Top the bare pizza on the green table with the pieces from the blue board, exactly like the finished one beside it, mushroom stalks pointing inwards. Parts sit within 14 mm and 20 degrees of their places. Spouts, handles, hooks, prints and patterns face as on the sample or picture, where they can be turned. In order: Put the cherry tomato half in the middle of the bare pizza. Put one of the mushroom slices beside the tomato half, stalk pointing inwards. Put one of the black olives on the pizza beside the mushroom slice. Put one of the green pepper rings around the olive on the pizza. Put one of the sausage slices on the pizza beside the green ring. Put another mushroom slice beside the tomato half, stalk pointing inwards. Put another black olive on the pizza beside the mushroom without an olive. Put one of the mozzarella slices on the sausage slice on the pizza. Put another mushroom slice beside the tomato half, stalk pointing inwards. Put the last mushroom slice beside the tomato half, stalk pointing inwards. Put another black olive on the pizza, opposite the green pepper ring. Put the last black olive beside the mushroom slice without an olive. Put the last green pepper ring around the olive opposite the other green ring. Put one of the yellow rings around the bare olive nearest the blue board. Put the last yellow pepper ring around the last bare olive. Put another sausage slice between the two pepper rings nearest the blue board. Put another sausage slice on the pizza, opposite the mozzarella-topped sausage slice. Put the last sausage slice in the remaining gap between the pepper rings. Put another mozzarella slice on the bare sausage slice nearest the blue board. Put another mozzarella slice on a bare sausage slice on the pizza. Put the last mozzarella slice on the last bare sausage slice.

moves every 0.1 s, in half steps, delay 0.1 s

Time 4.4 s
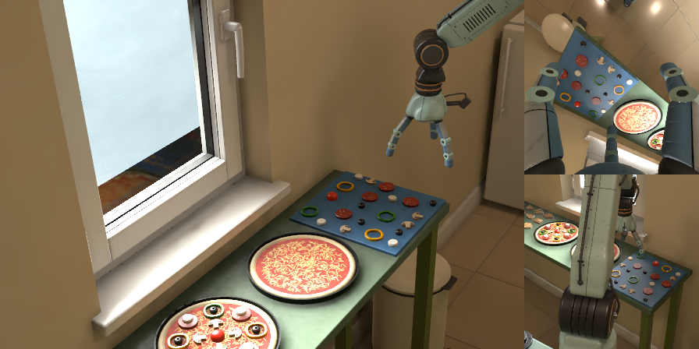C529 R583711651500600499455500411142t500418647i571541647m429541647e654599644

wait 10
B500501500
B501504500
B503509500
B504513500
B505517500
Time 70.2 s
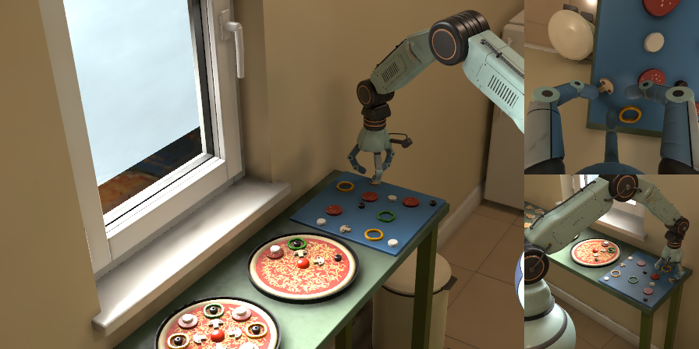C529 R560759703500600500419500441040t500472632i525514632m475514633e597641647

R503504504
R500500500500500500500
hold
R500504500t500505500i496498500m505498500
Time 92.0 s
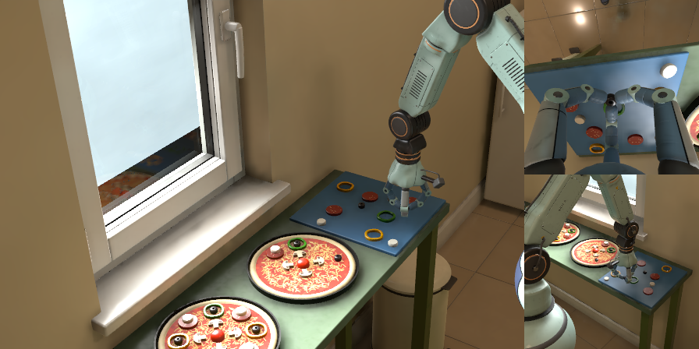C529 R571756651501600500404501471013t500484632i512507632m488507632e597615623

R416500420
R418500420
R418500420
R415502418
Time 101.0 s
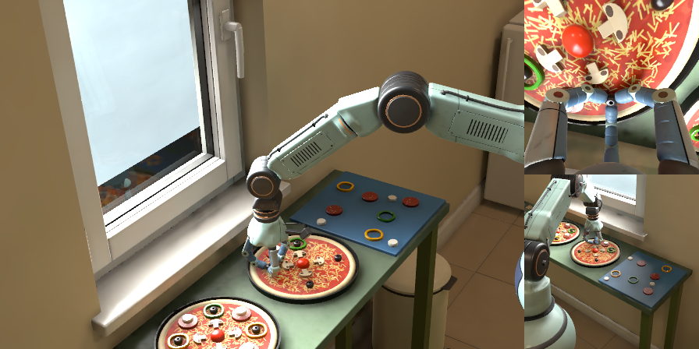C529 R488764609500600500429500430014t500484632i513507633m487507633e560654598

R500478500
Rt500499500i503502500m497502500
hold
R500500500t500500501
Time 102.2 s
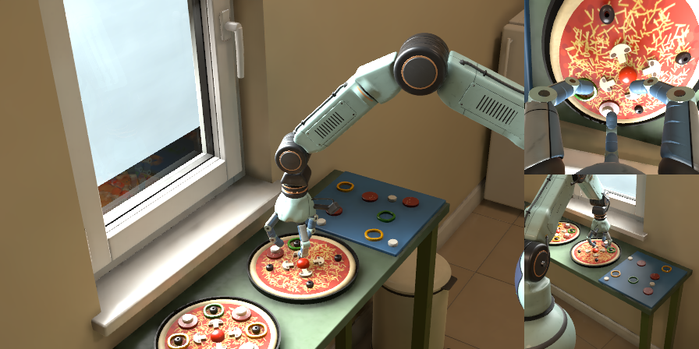C529 R506756622499600500433500425058t500463639i532518640m468519639e570636605

R593500564500492498500
R593500564500492498500t500499501
R596500565502492498500
R594500566502492500500
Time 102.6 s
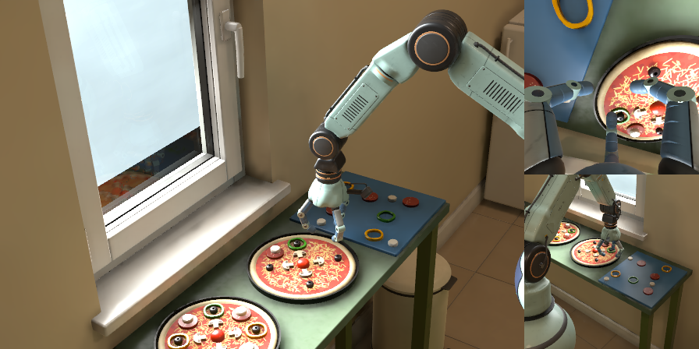C529 R526756636500600500438499421058t500463638i533518640m467519640e578627613

R591500564500492500500
R593500564500492498500
R591502562502492498500
R582510556502494498500
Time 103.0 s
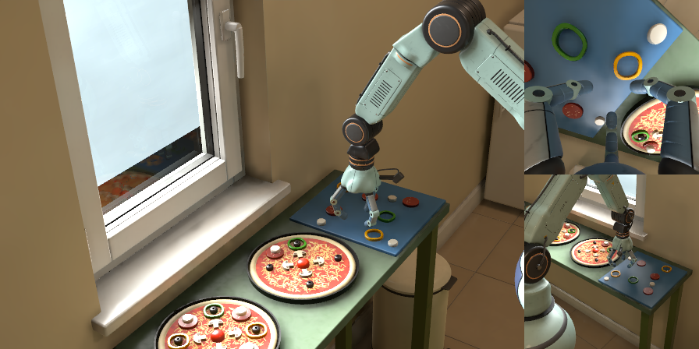C529 R547756650499600500443499418059t500462639i533518640m467519640e588622621

R568518548500496498500
R547520532500496498500
R526518520
R512510508
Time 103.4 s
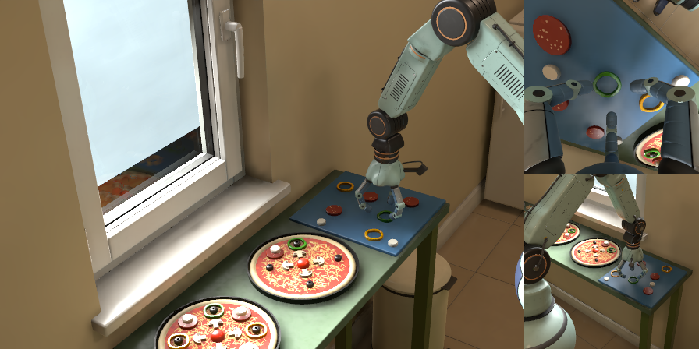C529 R562759660500600500447500415059t500462639i533518640m467519640e593622628

R502504502
hold
hold
R498518500t500502498i496498494m504498494
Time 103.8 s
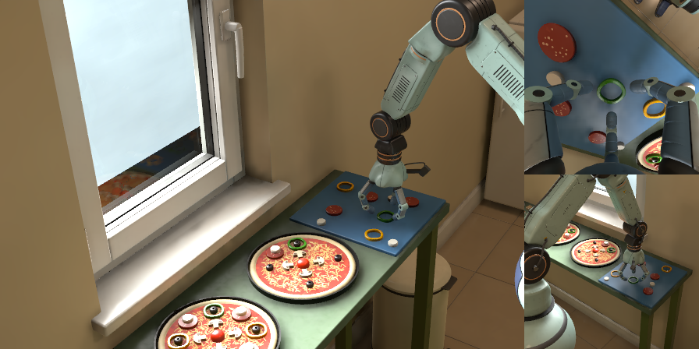C529 R563761661500600500447500415059t500462639i533518640m467519640e593623629

R496536501500502502500t500505494
R496532501500504502500t500505494i496498494m504498494
R498518500500502500500i496498497m504498497
Ri496498499m504497499
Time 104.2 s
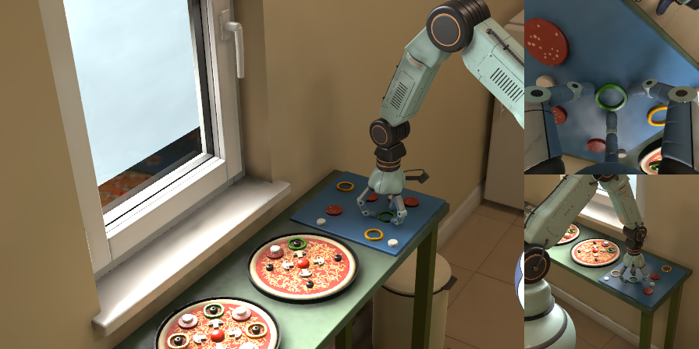C529 R563766662500600500446500416050t500467634i528516634m472517634e591627631

Rt500501500i496498500m504498500
Rt500503500i496497500m504497500
Rt500504500i495497500m505497500
Rt500500501i499499499m501499499
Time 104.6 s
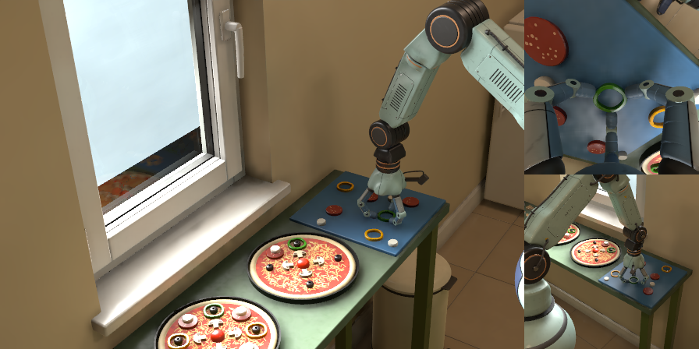C529 R562767662500600500446500416044t500467633i525514633m475514633e591627631

Rt500502500i496498498m504498498
Rt500503499i495498497m505498497
hold
R502500500
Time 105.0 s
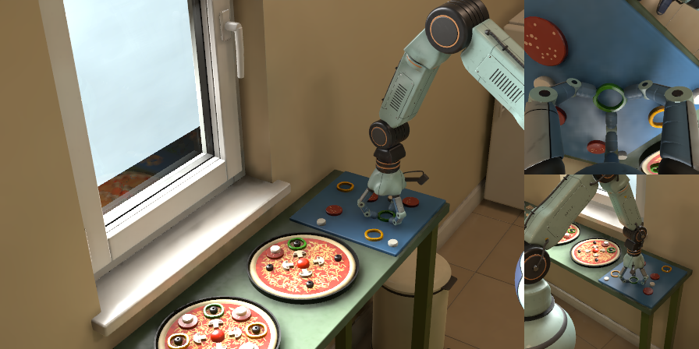C529 R562767662500600500446500416042t500468633i524513632m476514633e591627631

R500490500
R497476496
R487464484500504500500
R473460464500510500500
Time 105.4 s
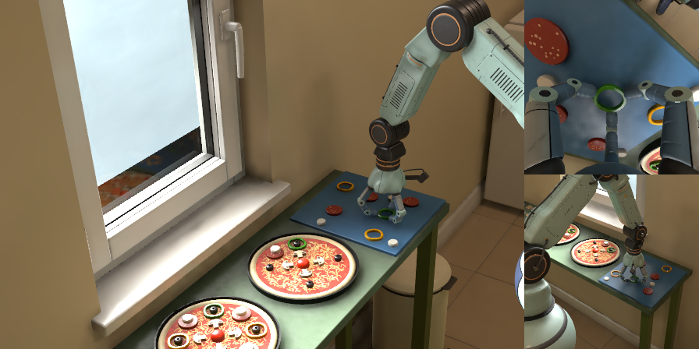C529 R562764661500600500446500416041t500468633i524513632m477514632e592626630

R451466436500516500500
R432472411500520500500
R426484400500522500500
R427496402498524500500
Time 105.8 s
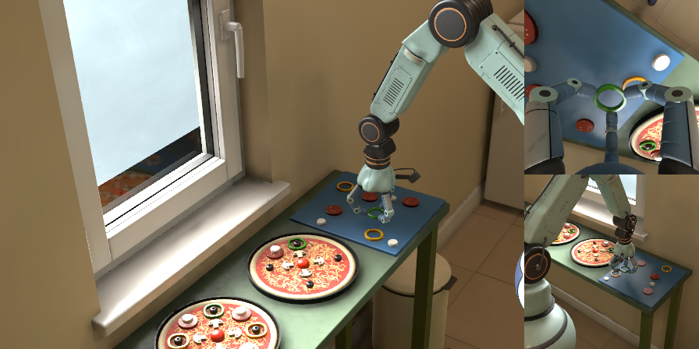C529 R553757648500600501437500423041t500468633i524513632m477514632e589620620

R425500402498524500500
R424502400498524500500
R424502400498524502500
R424500400498524502500
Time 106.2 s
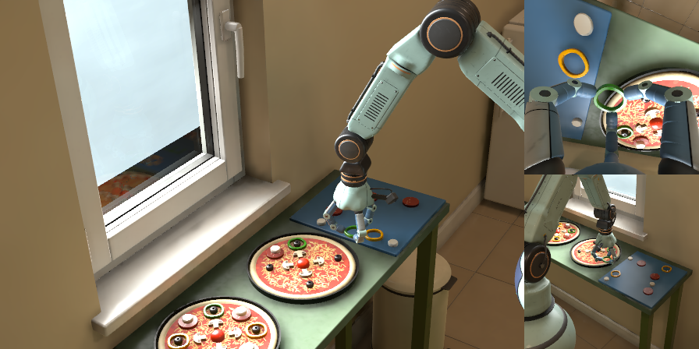C529 R537756627501600500424501435041t500468633i524513632m477514632e582621609

R427498402500524500500
R427500404500524500500
R430504409498522502500
R440508420498518502500t500503499i496498499m503497499
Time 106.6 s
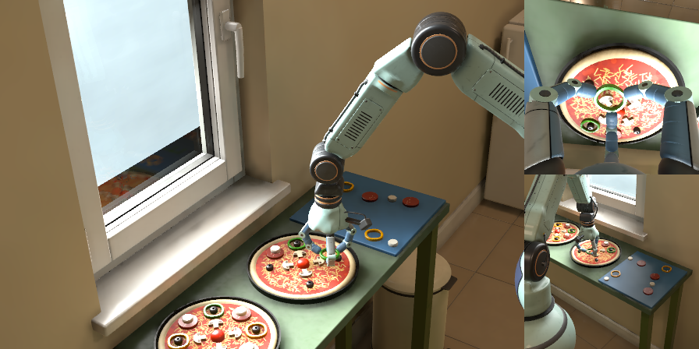C529 R520756606501600501414501450041t500468633i524513632m477514632e574626597

R459514445498514500500
R474522468498508500500
R487532486
R497534496
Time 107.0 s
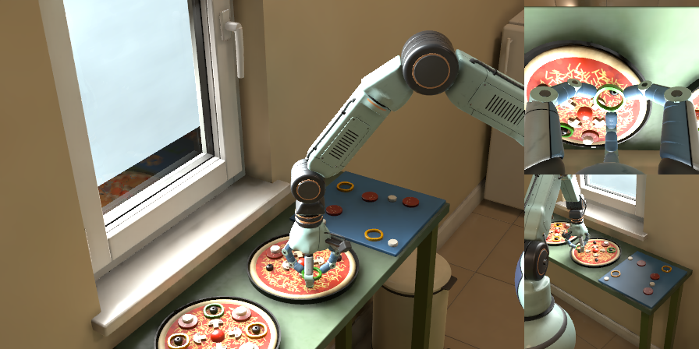C529 R511759593501600500409501459041t500468633i523513632m476513633e569632590

R500528500
R500518500500500502500
R500508500
hold
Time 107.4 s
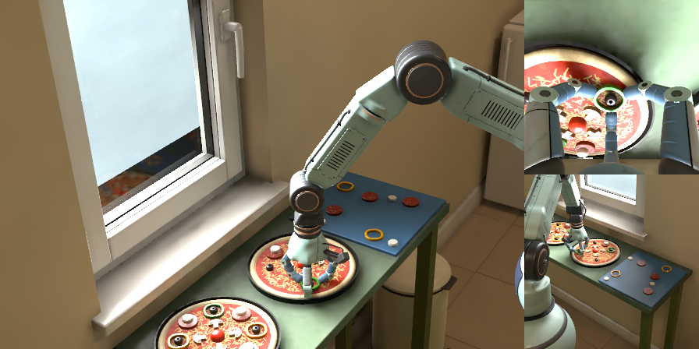C529 R510765592500600500409500459041t500468633i523513632m476513633e566636590

hold
R500496500t500501499i498499499m502499499
R500490500t500499500i499500500m501500500
R500476500t500498503i502501500m498501500
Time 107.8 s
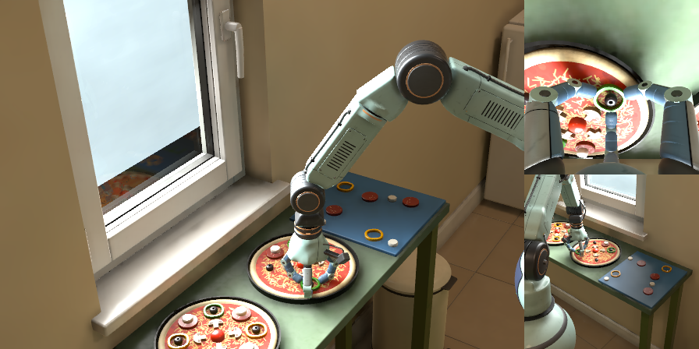C529 R510765592500600500409500459041t500468633i523514632m476513633e566636590

R502464502t500495506i504502500m496502500
R508462509500502500500t500490510i510506507m491506507
R518472519t500495506m492505507
R536482542500504500500t500499501i506503506
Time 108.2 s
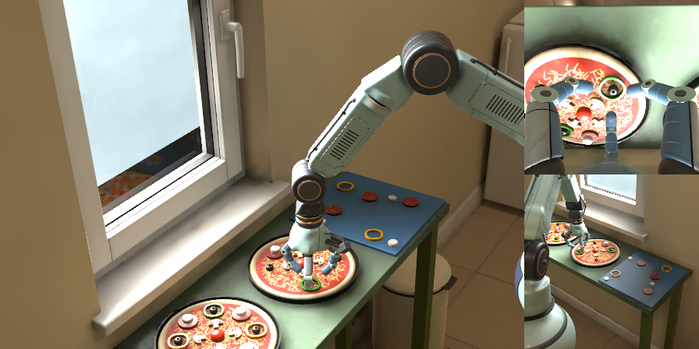C529 R511758593500600500408500460056t500460641i530517636m470517637e569631590

R553490563500508500500t500502498i501501502
R568496579500510498500t500499499m501500500
R578502589500510498500t500501498m501500500
R581502593500510500500t500501499
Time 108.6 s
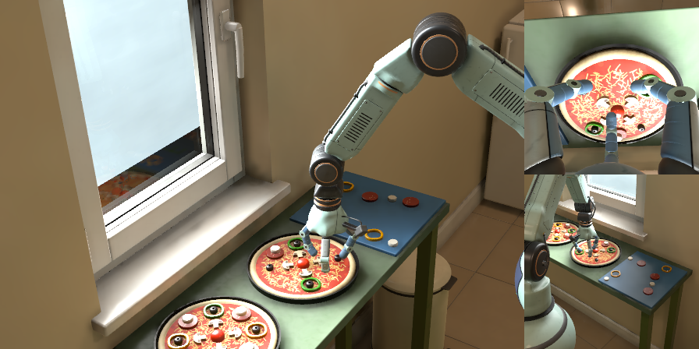C529 R524756608500600500406500465061t500461641i533519640m467519640e575625597

R580500591500510500500t500501499
R582500590502510498500
R580502589502510498500
R570510580502508500500
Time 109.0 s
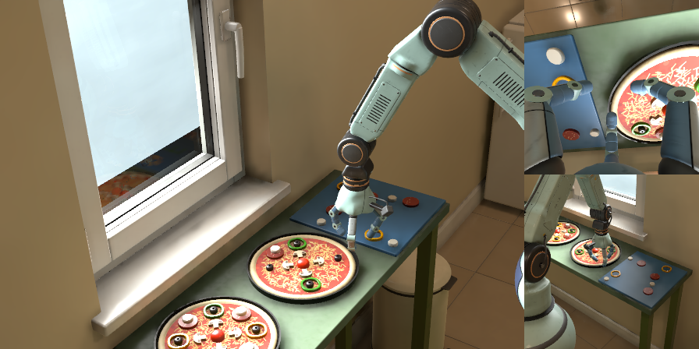C529 R541756628500600500404500472060t500462640i533519640m467519640e583620608

R557518567500508500500
R539520546
R524518528502504498500
R510510512
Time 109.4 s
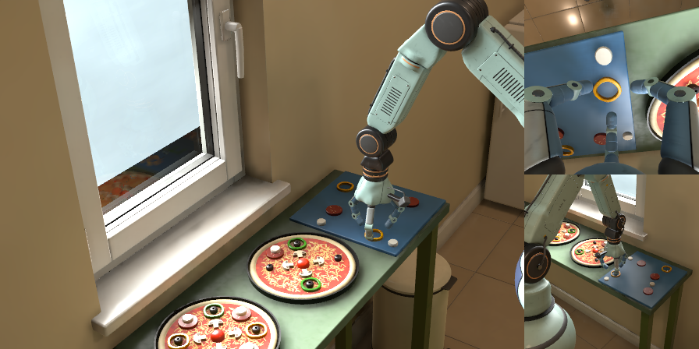C529 R552760640500600499403500477060t500462640i533519640m467519640e587620617

R503504504
hold
hold
R498518500t500502498i496497494m504498494
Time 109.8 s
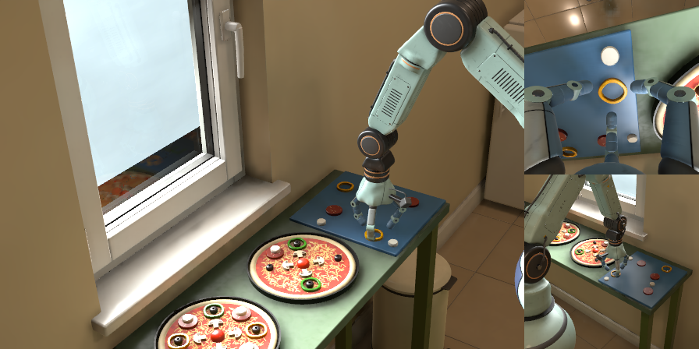C529 R553761641500600500403500478060t500462640i533519640m467519640e587621618

R496536501t500505495
R496532501i496498494m504498494
R498518500t500503496i496498497m504498497
Rt500502498i496498499m504497499
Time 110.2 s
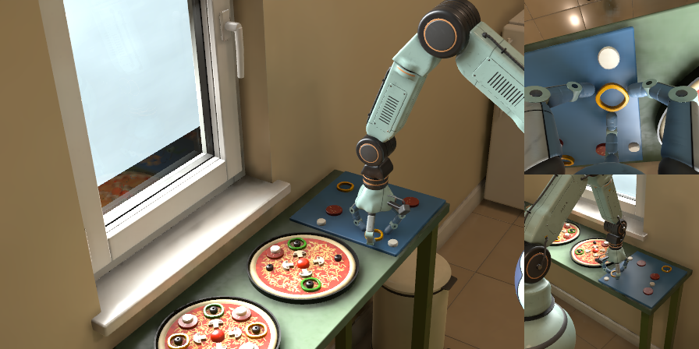C529 R553766641501600500403501478050t500466635i528516634m472517633e584625620

Rt500502498i496498499m504497499
Rt500504499i495497500m504497500
Rt500504500i495497500m505498500
Rt500500502i499500500m501500500
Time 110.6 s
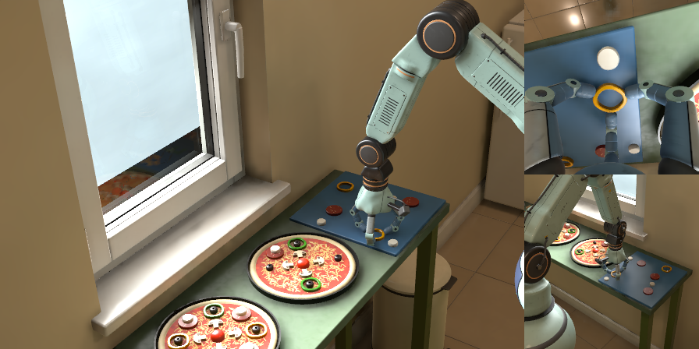C529 R553767641501600500403501478043t500467633i525514633m476514633e584626620

Rt500502500i496499498m504498498
Rt500503499i495498497m504497497
Ri494497497m505497497
R500500500t500504499i495497498
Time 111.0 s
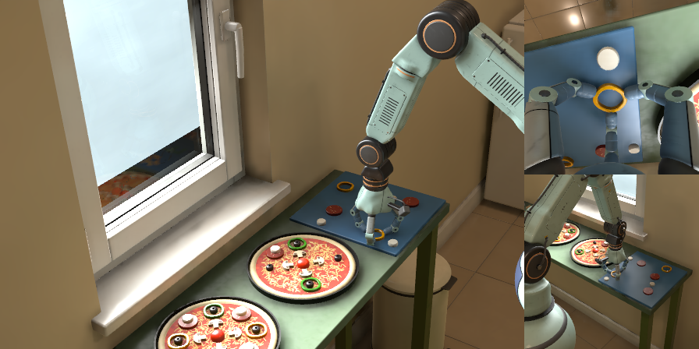C529 R553767641501600500403501478041t500468633i524514632m476513632e584626620

R500488500
R498476498
R490466488500498500500
R475462476500496500500
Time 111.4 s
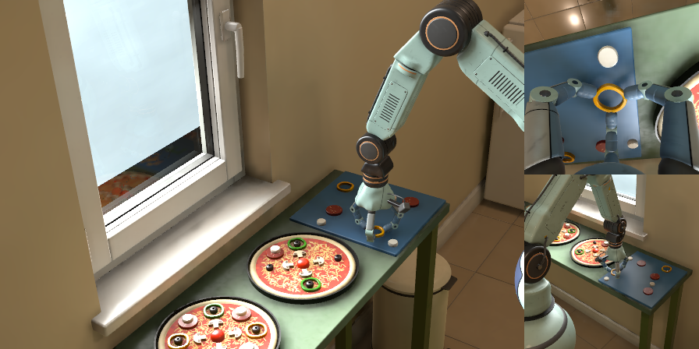C529 R552763641500600500403500478041t500469633i523513632m477513632e585624619

R455466456500492500500
R438472440498490500500
R432484431498490500500
R433496433500490500500
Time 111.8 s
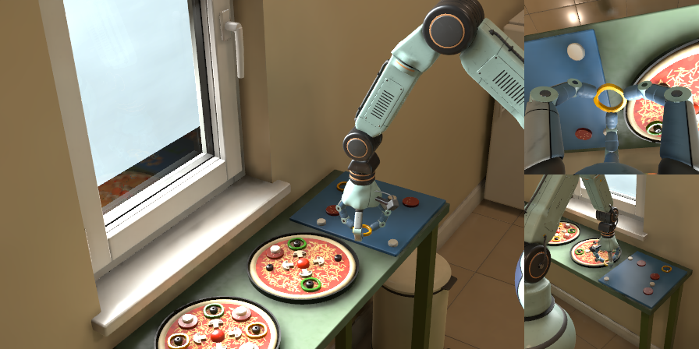C529 R542756630500600500404500472040t500469633i523513632m477514632e584620612

R438504438500490500500
R445506445500492502500
R462514462498494502500
R478524478498496500500
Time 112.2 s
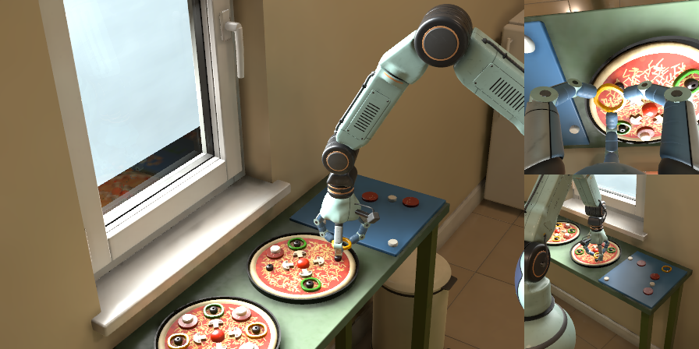C529 R529757618500600501406500465040t500469633i523513632m477514632e578623604

R488530490
R497534496
R500528500
R500518502
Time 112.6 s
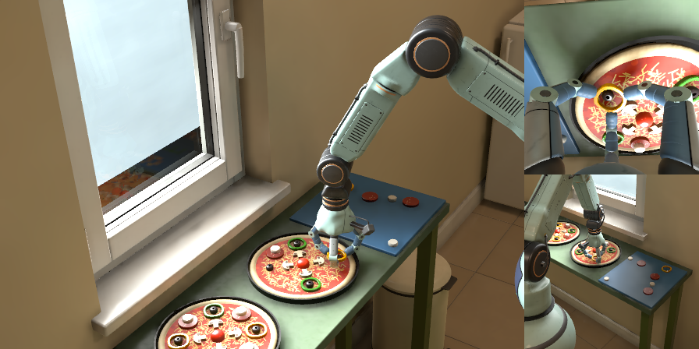C529 R527764616501600500407501464040t500469633i523513632m477514632e574628604

R500508502500500502500
hold
hold
hold
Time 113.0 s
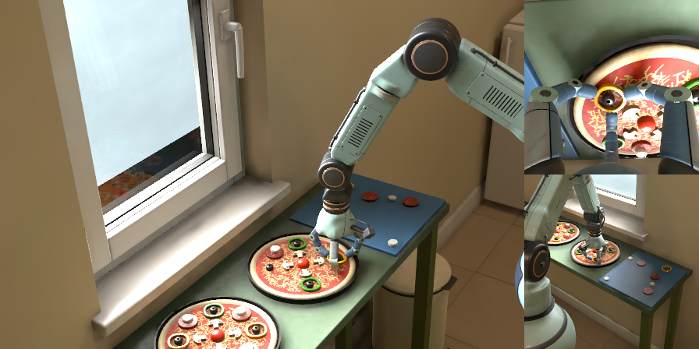C529 R527765616500600500407500464040t500469633i523513632m477514632e573630604

R500496500t500502499i498499499m502498499
R500490500t500499500i499500500m501500500
R500476500t500498503i502501500m498501500
R500462502t500495506i504502500m496502500
R502462510t500492509i509505507m491505507
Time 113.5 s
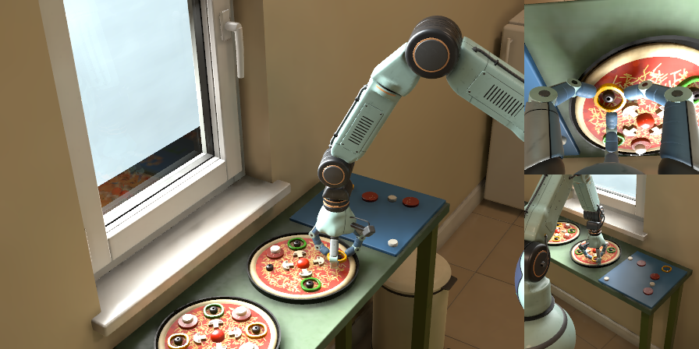C529 R527763616500600500407500464042t500468634i524514632m476514633e574628604

R504472524500502498500t500495506
R508484551500506498500t500499500
R510490577500508500500t500501498
R516496597500510500500
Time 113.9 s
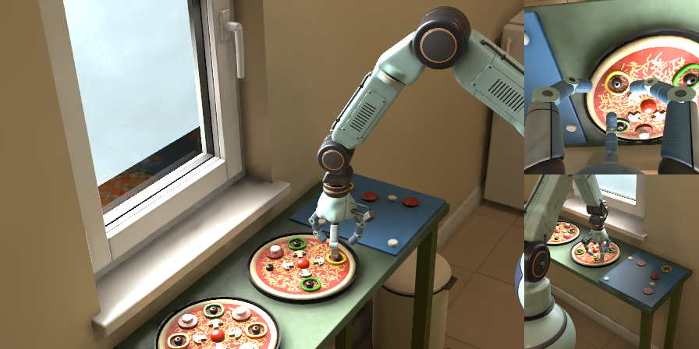C529 R528757622500600500406500466060t500461641i533518639m467519639e578624606

R518500608500512500500t500500499
R517502613502512500500t500501499
R518502615502512500500t500500499
R519500612500512500500t500499500
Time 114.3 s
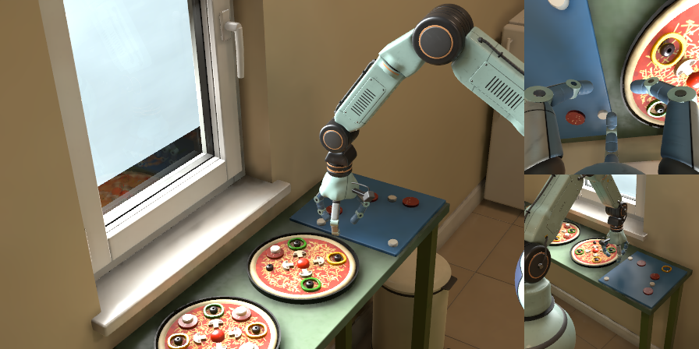C529 R531756644500600500403500474059t500463639i533519639m467519639e581627617

R519500612500512500500
R518500615502512500500
R518500615502512500500
R517500613502512500500
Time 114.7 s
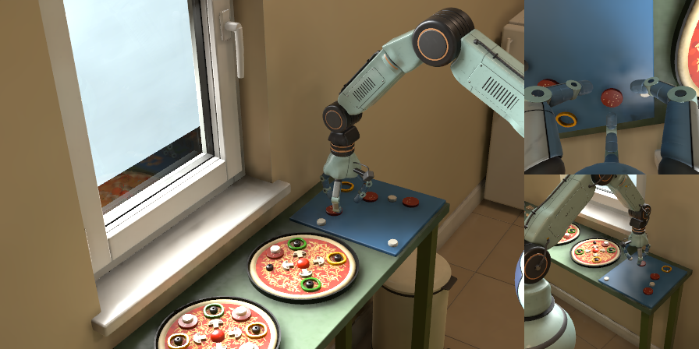C529 R535756669500600499401500483060t500462639i533519639m467519639e584634629

R519502610502512500500
R517510601502512502500
R513518581502510502500
R509522557
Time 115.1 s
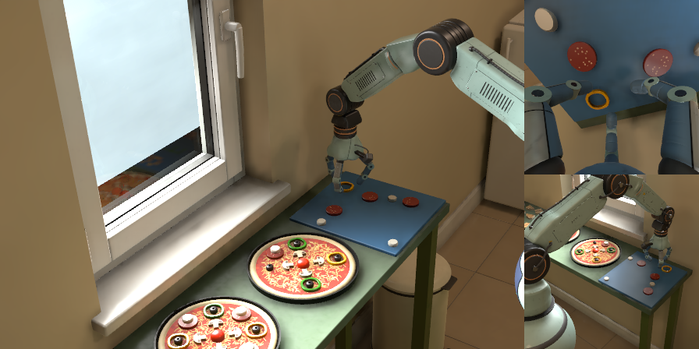C529 R539757692500600500400500492060t500462639i533519639m467519639e587644640

R504520534500502500500
R503510514500502500500
R501502504
hold
